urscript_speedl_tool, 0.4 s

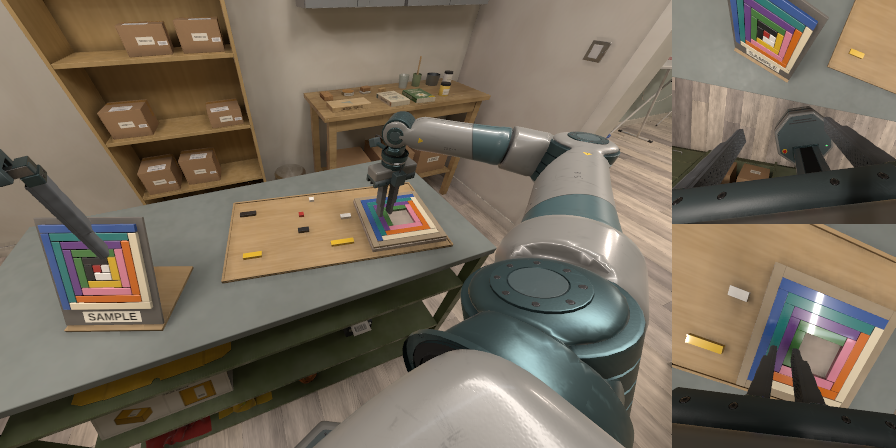R 153 511 590, 0 100 0, 92 0 40, 23. L -377 258 176, 0 100 0, 77 0 64, 128. Base. Head -40 44. Camera 1441, 0 69 72, 100 0 0

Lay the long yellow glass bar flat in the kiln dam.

speedl(in_tool([-0.002, -0.087, -0.001, 0.00, 0.00, -0.67]), a=5) # right
rq_move(208) # right
speedl(in_tool([0.000, 0.000, 0.000, 0.00, 0.00, 0.00]), a=5) # left
rq_move(0) # left
set_base([0.000, 0.000, 0.000])
set_head([0.00, 0.00])
